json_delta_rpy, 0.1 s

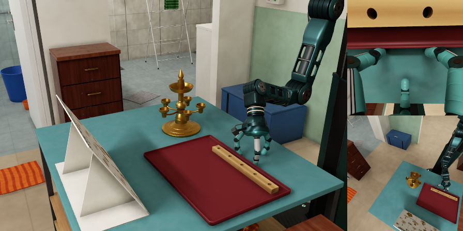R 403 243 19, -1 0 -100, -14 -99 0, 83, tips 0 -49 153, 43 25 153, -43 25 152. Base. Camera 809 1338 677, -9 -91 -40, -99 11 -1

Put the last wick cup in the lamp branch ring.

{"arm": {"position": {"x": 0.9, "y": 0.3, "z": -0.1}, "grip": 0.61, "thumb": {"thumb_x": 0.0, "thumb_y": -2.1, "thumb_z": -0.1}, "index": {"index_x": 1.7, "index_y": 0.9, "index_z": -0.5}, "middle": {"middle_x": -1.5, "middle_y": 0.7, "middle_z": 0.0}}}
